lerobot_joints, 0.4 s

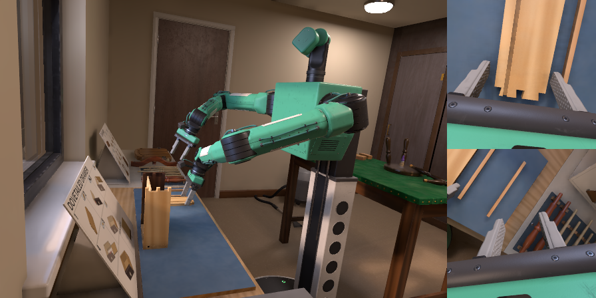R joints 88 67 -104 123 55 -69 15, 545 -334 195, 42 -7 -91, 68 -63 37, 50. L joints 70 -6 -107 80 -129 74 97, 527 -165 32, 35 -1 -94, -1 -100 0, 89. Torso joints 703. Base. Camera 800 1035 506, -33 -92 -19, -94 32 9
{"right_j1.pos": 87.5, "right_j2.pos": 66.9, "right_j3.pos": -103.6, "right_j4.pos": 123.4, "right_j5.pos": 55.2, "right_j6.pos": -69.3, "right_j7.pos": 15.1, "right_grip.pos": 46, "left_j1.pos": 70.4, "left_j2.pos": -5.9, "left_j3.pos": -107.0, "left_j4.pos": 80.1, "left_j5.pos": -128.9, "left_j6.pos": 74.0, "left_j7.pos": 97.2, "left_grip.pos": 81, "t1.pos": 702.6, "forward.pos": 0.0, "left.pos": 0.0, "turn_left.pos": 0.0}

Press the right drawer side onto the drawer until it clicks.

{"right_j1.pos": 87.5, "right_j2.pos": 66.9, "right_j3.pos": -103.6, "right_j4.pos": 123.4, "right_j5.pos": 55.2, "right_j6.pos": -69.3, "right_j7.pos": 15.1, "right_grip.pos": 46, "left_j1.pos": 70.4, "left_j2.pos": -5.9, "left_j3.pos": -106.9, "left_j4.pos": 80.0, "left_j5.pos": -128.8, "left_j6.pos": 74.1, "left_j7.pos": 97.1, "left_grip.pos": 42, "t1.pos": 702.5, "forward.pos": 0.0, "left.pos": 0.0, "turn_left.pos": 0.0}
